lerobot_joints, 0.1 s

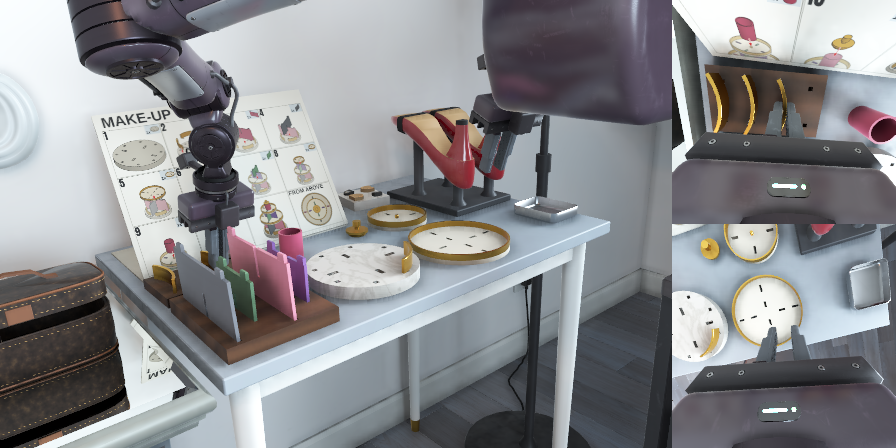R joints 95 46 -107 134 -78 -27 2, 386 -156 152, 34 -3 -94, -9 -100 0, 20. L joints 72 47 -93 80 -62 -16 -54, 563 282 36, 20 2 -98, 11 -99 0, 6. Torso joints 734. Base. Camera -330 567 389, 82 -47 -32, -51 -86 -6
{"right_j1.pos": 94.6, "right_j2.pos": 46.0, "right_j3.pos": -107.1, "right_j4.pos": 133.8, "right_j5.pos": -78.4, "right_j6.pos": -27.2, "right_j7.pos": 1.7, "right_grip.pos": 18, "left_j1.pos": 71.7, "left_j2.pos": 47.1, "left_j3.pos": -92.6, "left_j4.pos": 79.8, "left_j5.pos": -61.9, "left_j6.pos": -16.4, "left_j7.pos": -54.2, "left_grip.pos": 5, "t1.pos": 734.5, "forward.pos": 0.0, "left.pos": 0.0, "turn_left.pos": 0.0}

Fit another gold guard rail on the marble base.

{"right_j1.pos": 94.6, "right_j2.pos": 46.0, "right_j3.pos": -107.1, "right_j4.pos": 133.8, "right_j5.pos": -78.4, "right_j6.pos": -27.2, "right_j7.pos": 1.7, "right_grip.pos": 18, "left_j1.pos": 71.7, "left_j2.pos": 47.1, "left_j3.pos": -92.6, "left_j4.pos": 79.8, "left_j5.pos": -61.9, "left_j6.pos": -16.4, "left_j7.pos": -54.2, "left_grip.pos": 0, "t1.pos": 734.4, "forward.pos": 0.0, "left.pos": 0.0, "turn_left.pos": 0.0}
